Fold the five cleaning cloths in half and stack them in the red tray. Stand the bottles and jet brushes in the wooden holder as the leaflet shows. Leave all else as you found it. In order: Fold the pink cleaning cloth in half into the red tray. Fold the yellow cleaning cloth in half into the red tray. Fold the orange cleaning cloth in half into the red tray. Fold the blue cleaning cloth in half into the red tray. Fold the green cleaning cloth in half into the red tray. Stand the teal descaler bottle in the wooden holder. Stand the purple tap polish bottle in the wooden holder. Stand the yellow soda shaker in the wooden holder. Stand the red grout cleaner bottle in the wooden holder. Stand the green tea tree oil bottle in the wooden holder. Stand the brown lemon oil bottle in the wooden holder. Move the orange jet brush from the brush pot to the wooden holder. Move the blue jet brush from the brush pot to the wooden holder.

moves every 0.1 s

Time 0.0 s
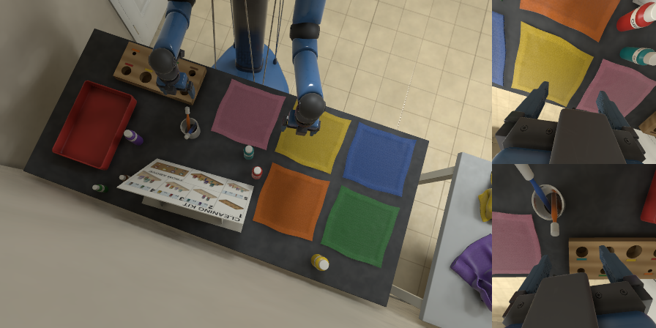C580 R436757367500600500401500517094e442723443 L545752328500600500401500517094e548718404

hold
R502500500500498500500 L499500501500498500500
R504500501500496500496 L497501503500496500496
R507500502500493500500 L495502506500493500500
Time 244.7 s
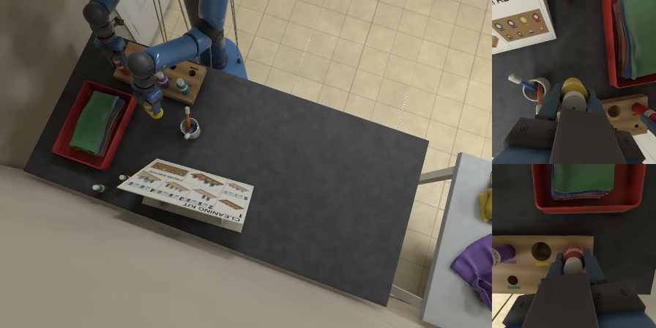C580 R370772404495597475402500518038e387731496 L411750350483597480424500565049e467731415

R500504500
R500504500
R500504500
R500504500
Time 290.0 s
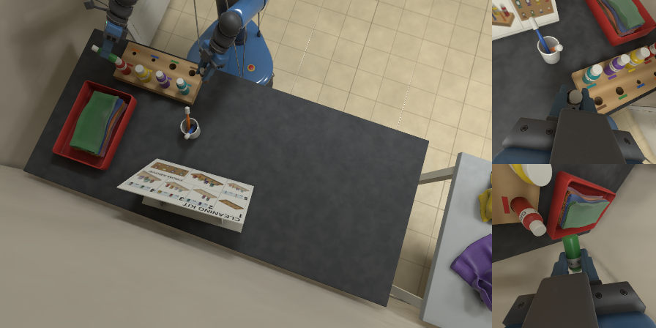C580 R369743399444560443529450419027e419741502 L458756383449577461439500579026e520740472

R521501506499491513500 L516511506500503500500
R522501506499491513500 L511507505
R524501506499490512500 L506503503500501500500
R524501507499490512500
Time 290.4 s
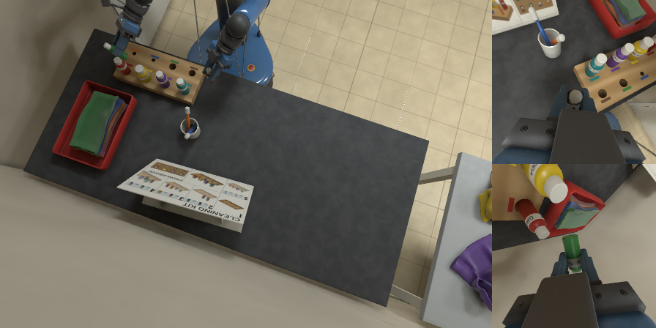C580 R379743402443548434550457425027e420739515 L462759385448576462441500581026e522741476

R524501507499490513500
R524502506499490513500
R523502505499490512500
R523502505498490512500
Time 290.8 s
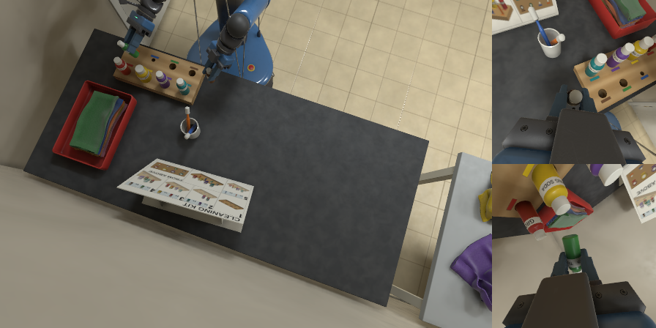C580 R390744404445536425568468435027e417737526 L462759385448576462441500581026e522741476

R522502505498490513500
R520503504499490513500
R519503504499491512500
R521504504499491512500
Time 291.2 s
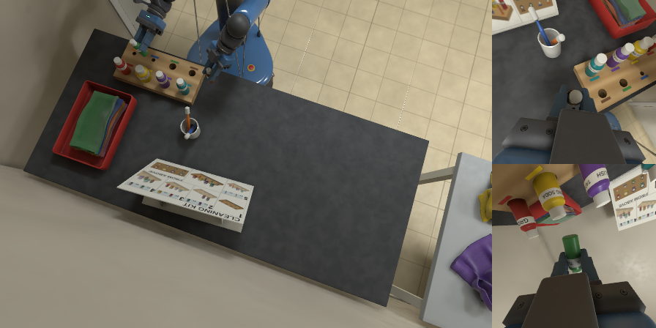C580 R399746406451524416582482446027e412734533 L462759385448576462441500581026e522741476

R526508505500492510500
R530512506500494507500
R530517504499494507500
R528522502499493508500
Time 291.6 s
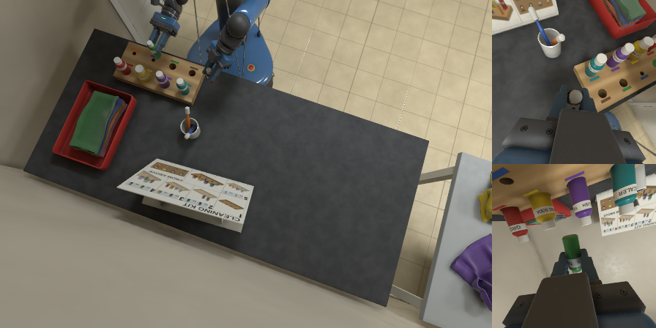C580 R412752408457518411589493455027e404733533 L462759385448576462441500581026e522741476

R523527500500494508500
R517530499500495507500
R511530500500497504500 L500500500
R506528500500499501500
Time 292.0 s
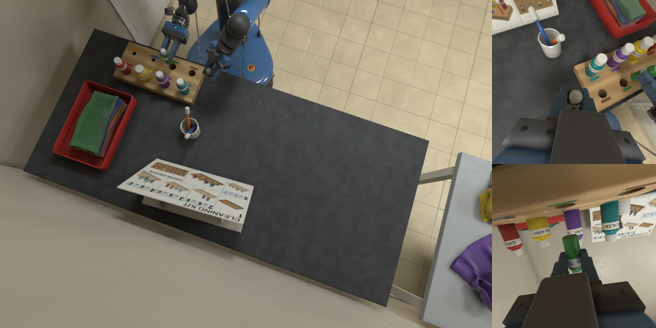C580 R419765408461514409592500461027e402735528 L462759385448576462441500581026e522741476

R502522500
R501515499
R500508499
hold
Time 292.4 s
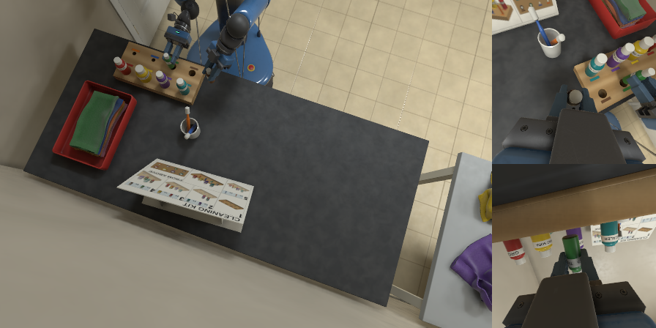C580 R419771407461514409592500461027e403736525 L462759385448576462441500581026e522741476

R500500501
hold
hold
hold
hold
L500500500
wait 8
R500501501
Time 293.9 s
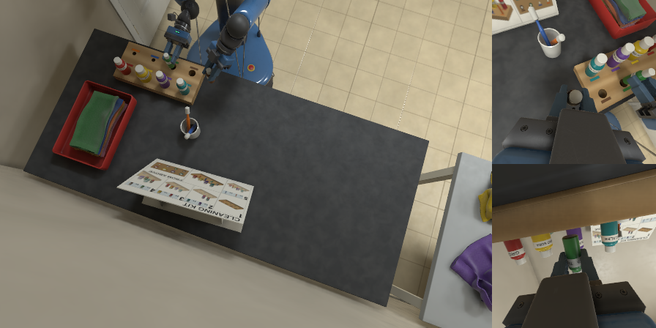C580 R419771408461514409592500461027e403736525 L462759385448576462441500581026e522741476

R501503502
R501505503
R501505502
R501505501
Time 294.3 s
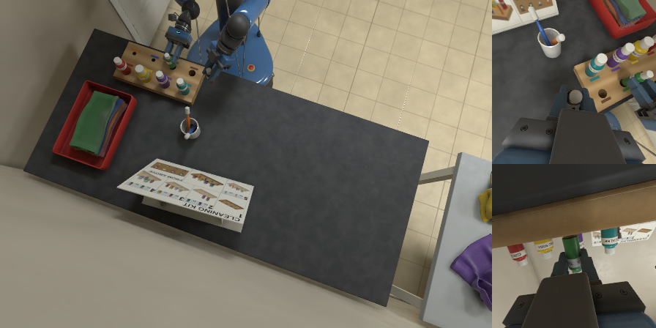C580 R419773409461514409592500461027e402736525 L462759385448576462441500581026e522741476

R500504500
R500504500
R500505500
R500505500
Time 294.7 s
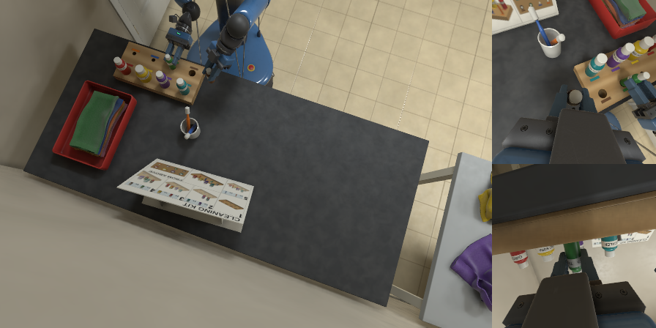C580 R419775409461514409592500461027e403736524 L462759385448576462441500581026e522741476

R500504500
R500504501
R500505501
R500505500
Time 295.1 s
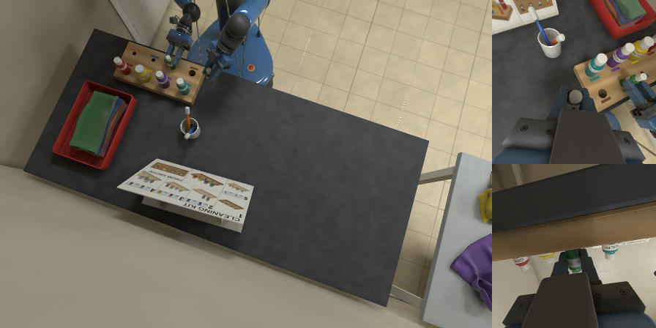C580 R419777409461514409592500461027e403736524 L462759385448576462441500581026e522741476

R500504500
R500504500
R500505500
R500505500
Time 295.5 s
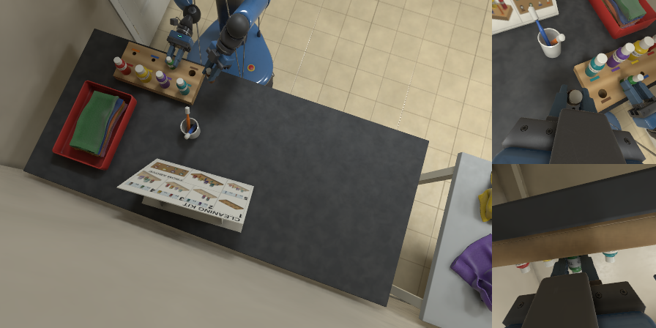C580 R419780409461514409592500461027e404736523 L462759385448576462441500581026e522741476

R500504500
R500503500
hold
hold
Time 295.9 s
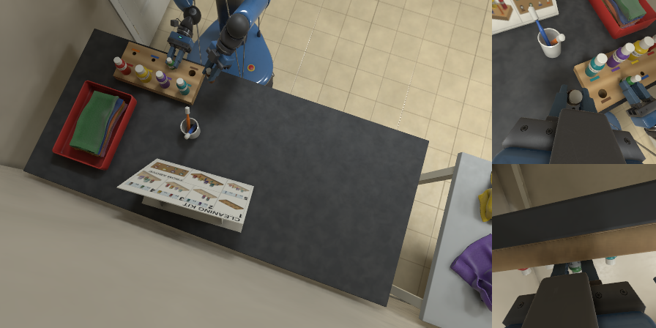C580 R419781409461514409592500461027e404737522 L462759385448576462441500581026e522741476

R500499501500500500517
hold
hold
R500500500
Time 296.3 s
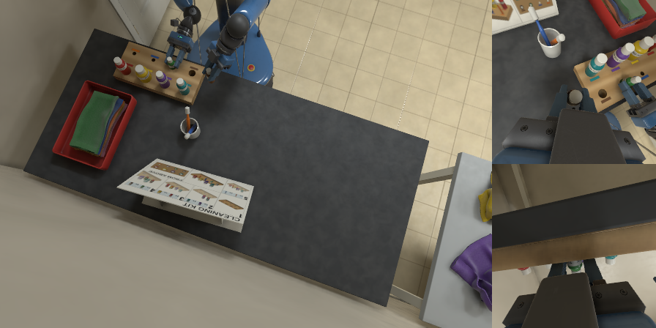C580 R419781409461514409592500461042e404737522 L462759385448576462441500581026e522741476

hold
hold
R500499500
R501494501
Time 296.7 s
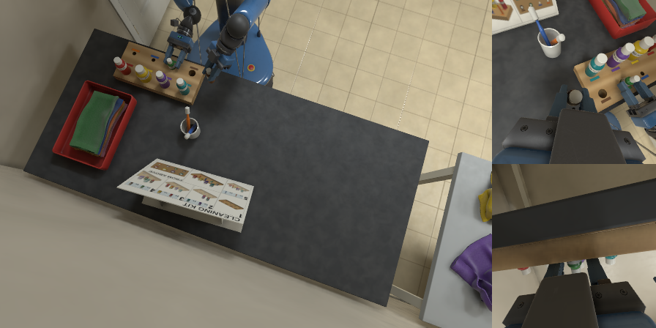C580 R419781409461514409592500461044e404737522 L462759385448576462441500581026e522741476

R501487502
R500478502
R499470503
R498464504
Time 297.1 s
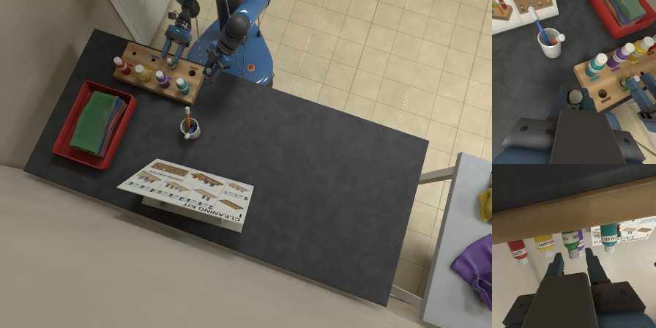C580 R419772410461514409592500461044e401735526 L462759385448576462441500581026e522741476

R495461504
R486465501
R477473498501501499500
R477483497505504497500
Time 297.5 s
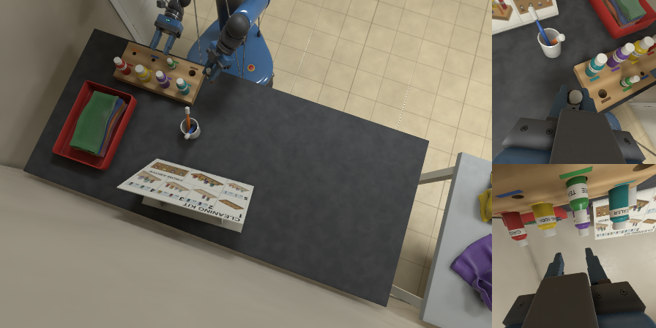C580 R412756410460517410591500459044e401732534 L462759385448576462441500581026e522741476

R482492497509506494500
R485496498511507492500
R485497498511507492500 L500500500
R485497498512507492500 L497500502
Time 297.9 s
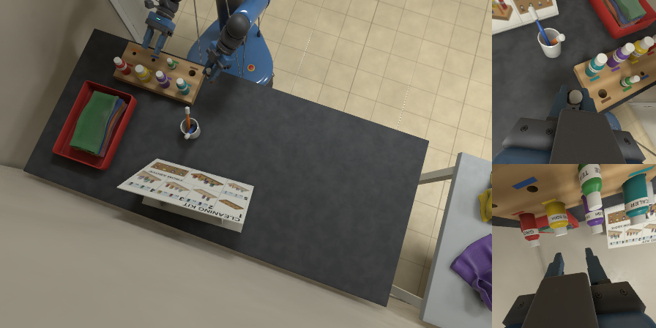C580 R405754409454536419586496450044e407733534 L461759385448576462441500581026e522741476

R484497499512508492500 L493501505500499500500
R483497499512508492500 L489501508
R483496498511507492500 L486502511500498500500
R483496498511507492500 L483503513500497500500
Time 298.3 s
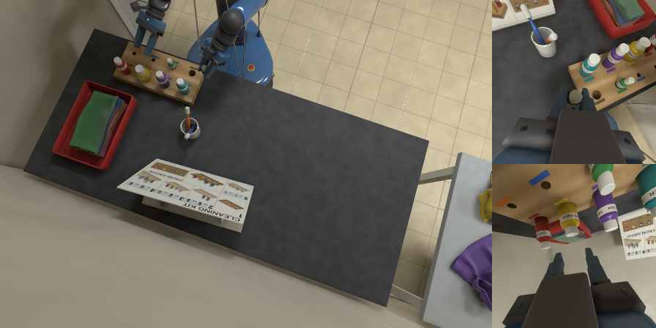C580 R398753409452553430581495441044e414736527 L457760388449577461440500580026e523741478

R483497498512508492500 L480505514499498500500
R483497498512508492500 L479507514499498500500
R483497498512507492500 L479508514500497500500
R483496499511506493500 L480510514
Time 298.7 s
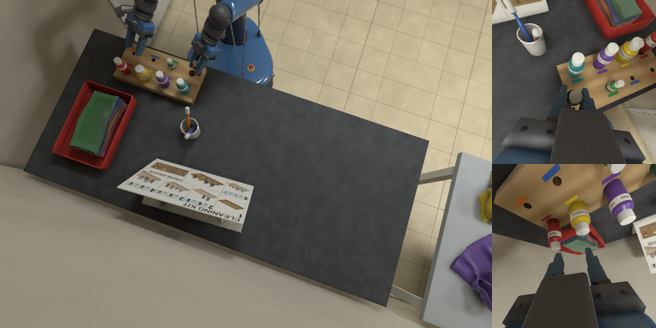C580 R390751408454572449572498431044e419740513 L447763395451576458436501577026e523741480

R485496499509506494500 L481512513
R488497499508505495500 L484513511
R492498499506504496500 L487513509
R496499500503502498500 L490512507
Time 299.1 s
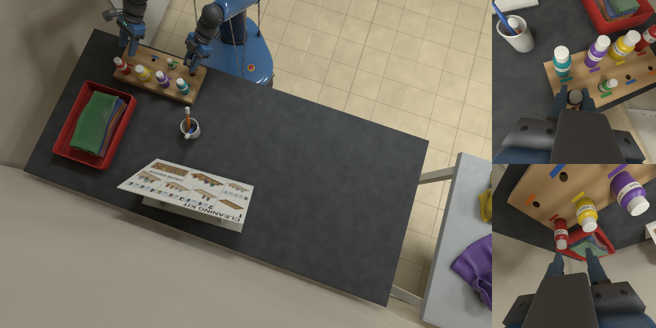C580 R385750407456581460567500426044e419741502 L440770400451576458436501577026e523741481

R499499500 L493509505
L497505503
hold
hold
hold
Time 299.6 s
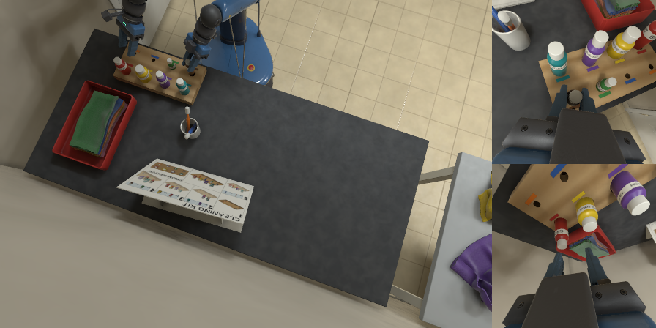C580 R385750408456581460567500426044e419741501 L439771401451576458436501577026e524741481

L500500499
L500502499
L500504499
L500505500
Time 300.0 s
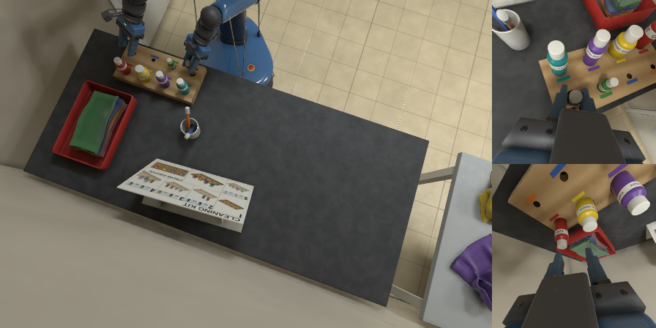C580 R385750407456581460567500426044e419741501 L439773400451576458436501577026e524741481

L500505500
L500504500
L500504500
L500505500
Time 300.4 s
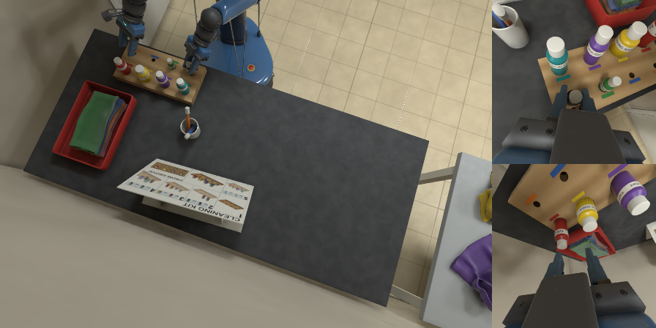C580 R385750407456581460567500426044e419741501 L439775400451576458436501577026e524741481

L500505500
L500504500
L500504500
L500505500
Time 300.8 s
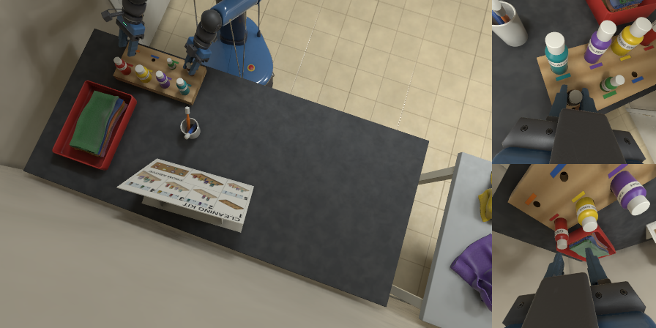C580 R385750408456581460567500426044e419741501 L439777400451576458436501577026e524741481

L500505500
L500505500
L500504500
L500504500
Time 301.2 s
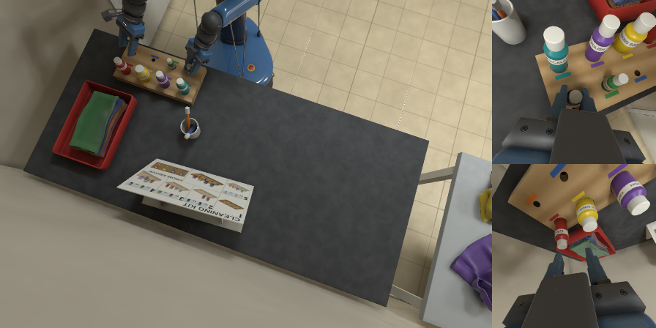C580 R385750407456581460567500426044e419741501 L439779400451576458436501577026e524741481

L500505500
L500505500
L500505500
L500505500
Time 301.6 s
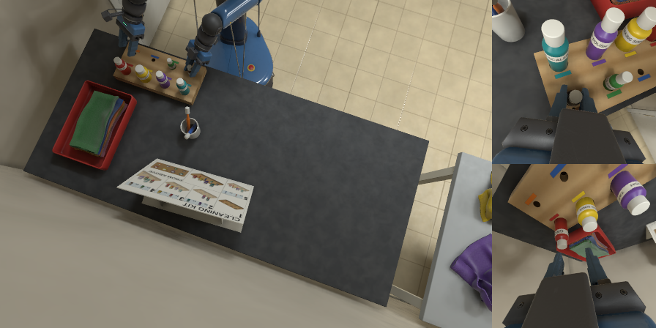C580 R385750407456581460567500426044e419741501 L439782400451576458436501577026e524741482

L500503500
L500500500
hold
hold
hold
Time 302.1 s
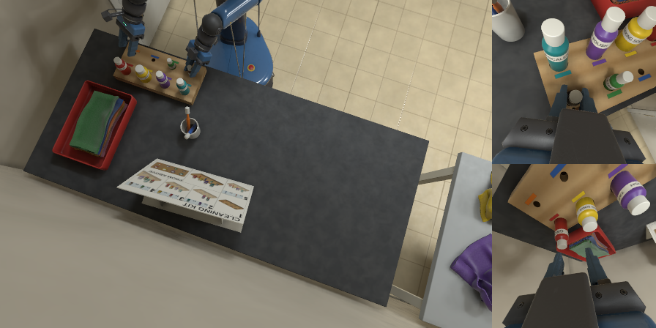C580 R385750408456581460567500426044e419741501 L439782400451576458436501577026e524741482

hold
hold
L500500501500500500517
hold
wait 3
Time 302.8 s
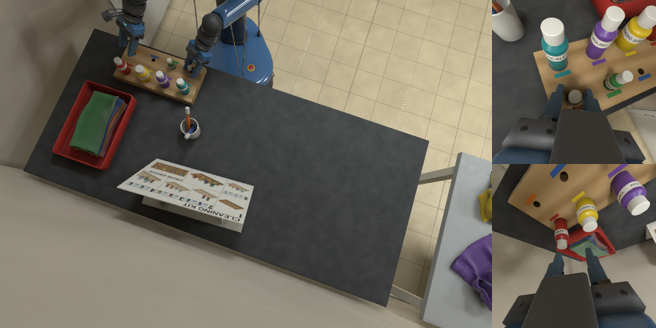C580 R385750407456581460567500426044e419741501 L439782401451576458436501577044e524741482

hold
L500498500
L502492502
L505484503
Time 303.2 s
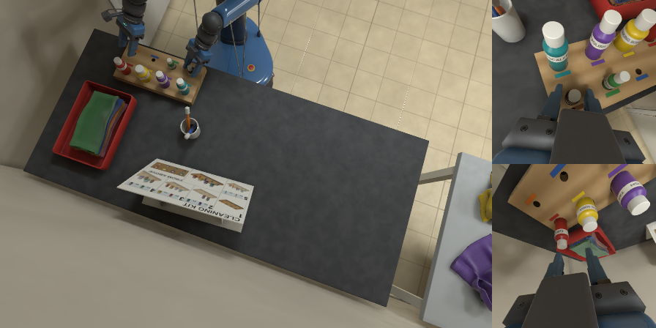C580 R385750407456581460567500426044e419741501 L439780401451576458436501577043e525741482

L509476504
L513469504500499500500
L518466502502494499500
L523466498503490498500
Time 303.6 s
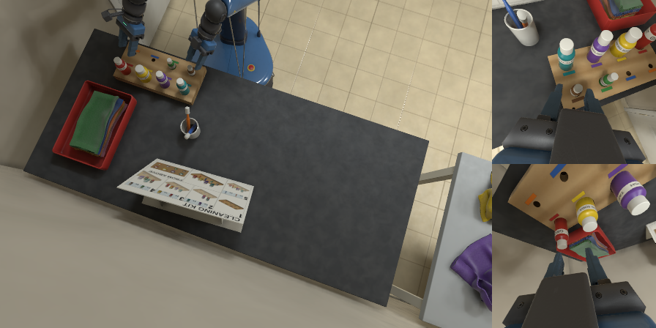C580 R385750408456581460567500426044e419741501 L446766402454578457432500573043e526741484

L527471488503489497500
L529477478503489497500
L528483470503490498500
R501500499 L526489468504491498500
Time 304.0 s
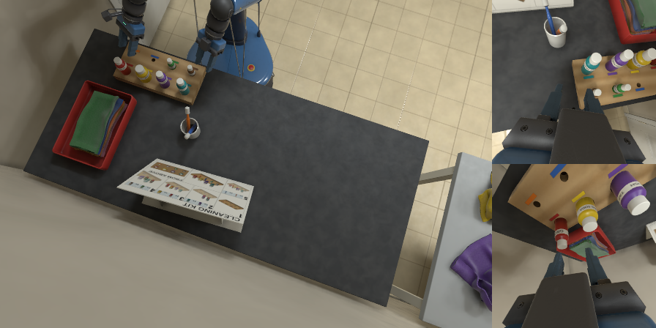C580 R385750408456581460567500426044e419741501 L457757394463581454422500563043e523741480

R505500495501498499500 L523493470505489498500
R510499489501495498500 L521495474507486498500
R516499483501493496500 L520496475508486498500
R522500478502491494500 L521496473508486498500
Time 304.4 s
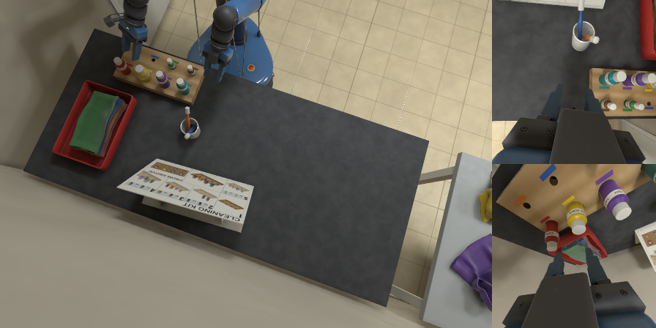C580 R390750402463583458573498432044e418741497 L468754380475587457411496545043e517739469

R526499473503489494500 L521496472508486497500
R528499470503488493497 L521496472508486497497
R529499470503487492500 L522496471508485498500
R530499470503486492500 L522497470508485498500
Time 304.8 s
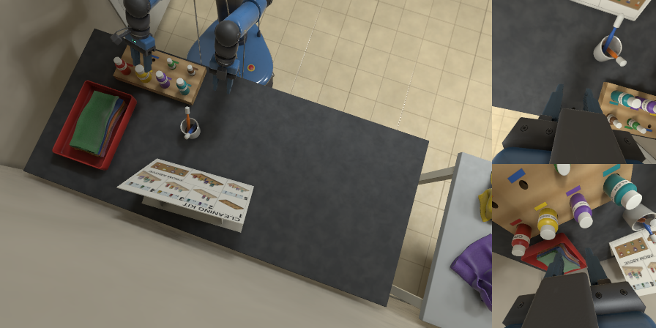C580 R403750388481588457584492447044e418739484 L477753367487593465403495522040e513736455

R530500471503486493500 L522497469508486498500
R529500472503486493500 L523496469507486498500
R528499473503486492500 L523496469507486498500
R528500474503487492500 L522496468508487498500
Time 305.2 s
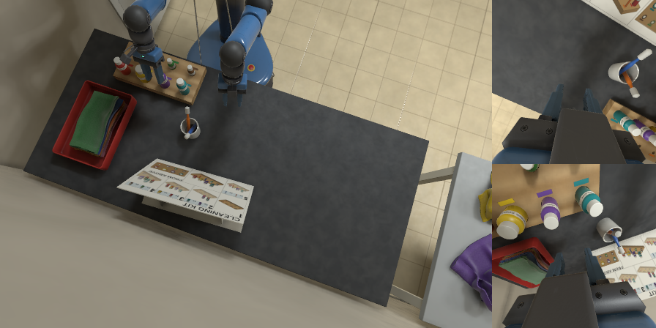C580 R416750375500591459593484465041e418736470 L487751352496597475400497501040e511729439

R528501474505492494500 L521497470507488498500
R528501473508497495500 L519497473506489498500
R528503473510500496500 L515498479505491499500
R528505475511500496500 L511498485503493499500
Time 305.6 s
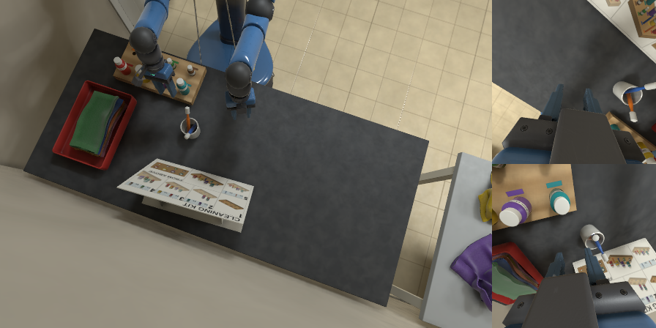C580 R428751363509596472593482467041e420729455 L495751341502599484401500485040e511719425

R527507478512500495500 L505499493
R525509480513500495500
R522516484511500496500 L500499501500500500500
R518523488508500497500
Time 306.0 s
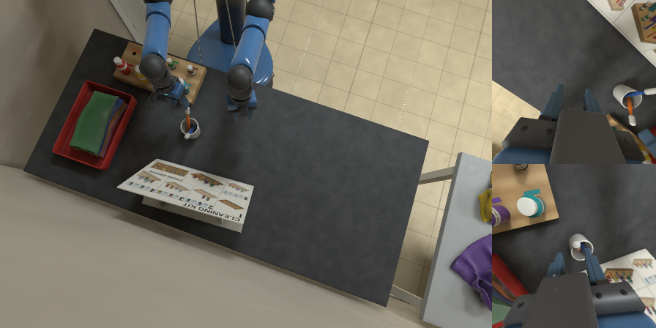C580 R439758354516598490592482464041e423718439 L495750340503599484401500483040e511717423

R511527493505500498500 L500500500
R507526497
R504522500
R502515500
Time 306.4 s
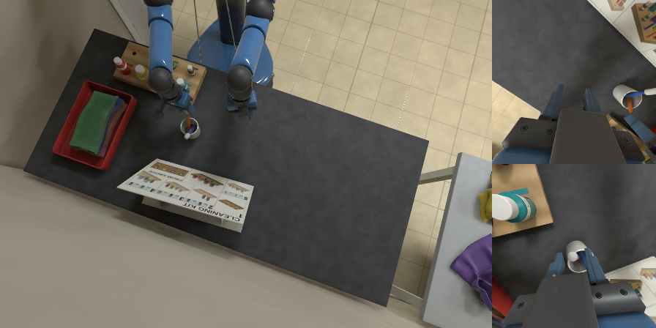C580 R442768353517598493591482464041e424715437 L495751340503599484401500483040e511717423

R501507500
hold
hold
R500500500500500500460
hold
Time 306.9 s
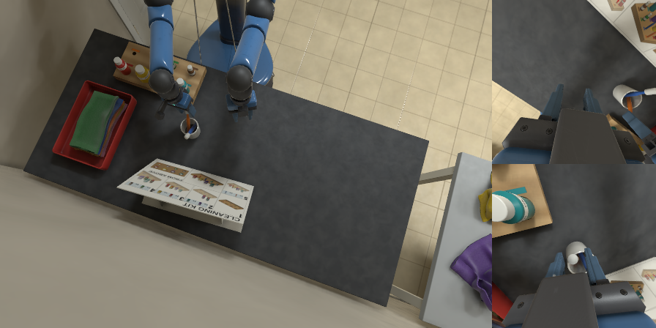C580 R442769353517598493591482464040e424715437 L495750340503599484401500483040e511717423

hold
hold
hold
hold
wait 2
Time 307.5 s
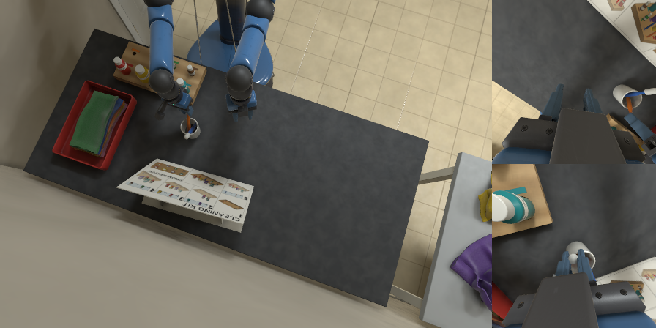C580 R442769353517598493591481464016e424715437 L495750340503599484401500483040e511717423

R500496502
R500492504
R500488505
R499485506
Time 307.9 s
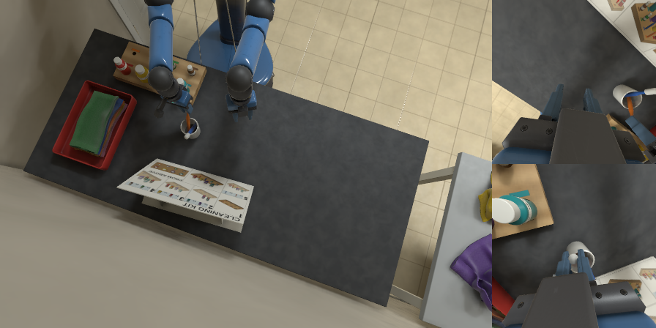C580 R442767354517598492591481464016e424716438 L495750340503599484401500483040e511717423

R499482507
R499480508
R500481508
R500484507
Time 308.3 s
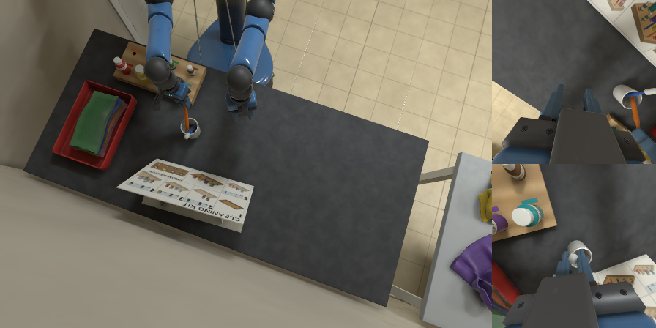C580 R441759357517598492591481464016e424718439 L495750340503599484401500483040e511717423

R500487505
R499491503
R499495502
hold
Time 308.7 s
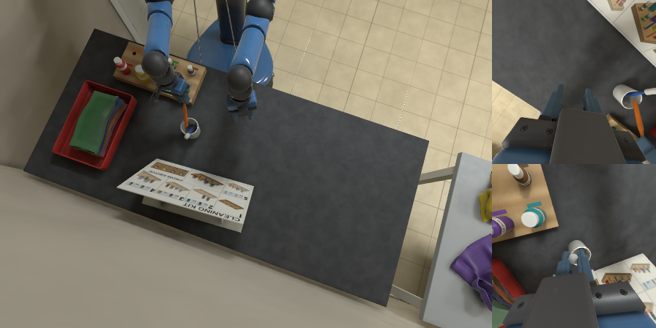C580 R441754359517598493591481464016e424718440 L495750340503599484401500483040e511717423

hold
L500499500
R501495500e500495500 L500495500e500496500
R501488500e500488500 L500488501e500488500
R500480500e500481500 L500480501e500482500
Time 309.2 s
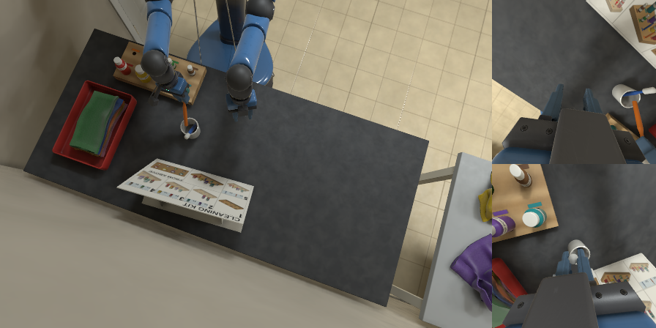C580 R441751359517598493591481464016e424716440 L495748340503599484401500483040e511715423

R500475501e500479499 L500475501e500479499
R500474501e500479499 L500474501e500479499
R500477500e500479499 L500477500e500480499
R500481500e500481500 L500481500e500481500
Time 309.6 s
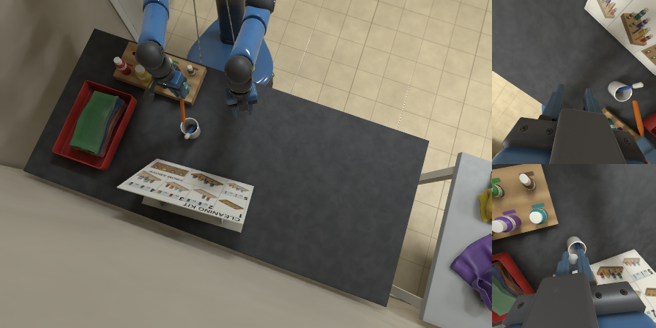C580 R441740359517598493591481464016e424706439 L495737340503599484401500483040e511706423

R500483500e500481501 L500483500e500481501
R500481500e500480501 L500481500e500480500
R500482501e500480501 L500482500e500480501
R500488501e500484502 L500488501e500484502
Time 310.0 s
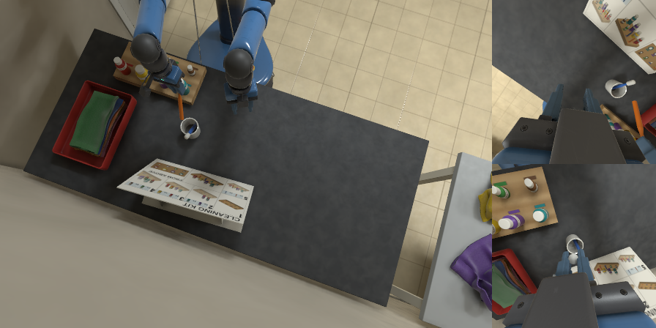C580 R441733359517598493591481464016e424698439 L495730340503599484401500483040e511697423

hold
hold
hold
L500499499
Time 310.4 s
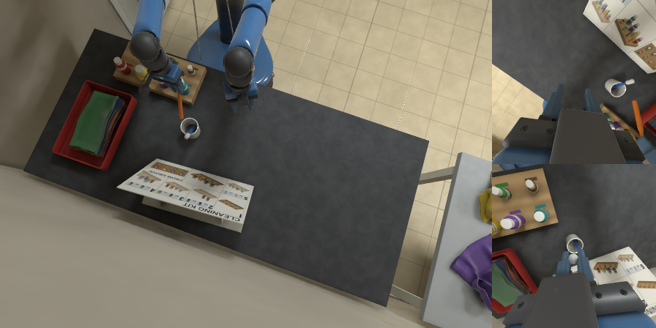C580 R441732359517598493591481464016e424696440 L495728340503599484401500483040e511695423

hold
R499499501500501500500
R496498504499504499500
R492498507498507499500
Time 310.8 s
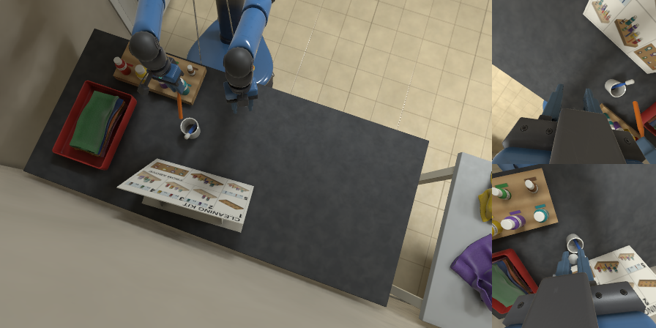C580 R441731359517598492590481461016e424697441 L495728340503599484401500483040e511695423

R489498510498511499500
R487498512497513498500
R484497513496515497500
R483497514496517497500
